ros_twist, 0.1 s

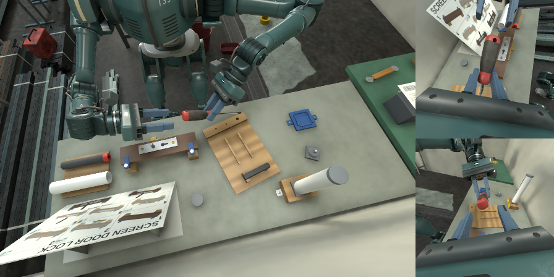R 499 59 268, -19 93 -32, 87 31 37, 56. L 467 182 229, 49 -60 -64, -87 -31 -38, 27. Base. Camera 765 180 740, -39 -1 -92, 5 100 -3

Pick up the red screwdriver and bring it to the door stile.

right_twist: {linear: {x: 0.000, y: 0.000, z: 0.000}, angular: {x: 0.00, y: 0.00, z: 0.00}}
right_gripper: {position: 0.056}
left_twist: {linear: {x: 0.000, y: 0.000, z: 0.000}, angular: {x: 0.00, y: 0.00, z: 0.00}}
left_gripper: {position: 0.000}
cmd_vel: {linear: {x: 0.000, y: 0.000}, angular: {z: 0.00}}
